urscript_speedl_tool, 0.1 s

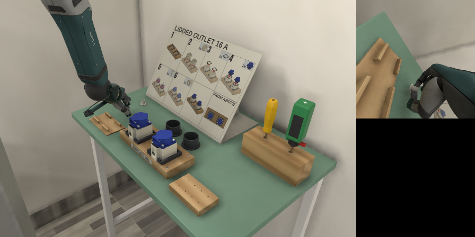R -167 585 965, 46 86 22, -19 -14 97, 3, tips 17 33 106, 18 58 107, 6 43 70. Base. Camera 608, 0 54 84, 100 -1 0

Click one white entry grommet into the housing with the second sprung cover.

speedl(in_tool([-0.018, -0.011, 0.010, 0.40, 0.89, 0.97]), a=5)
rq_move(250)
set_thumb([0.000, 0.000, 0.000])
set_index([0.000, 0.000, 0.000])
set_middle([0.000, 0.000, 0.000])
set_base([0.000, 0.000, 0.00])
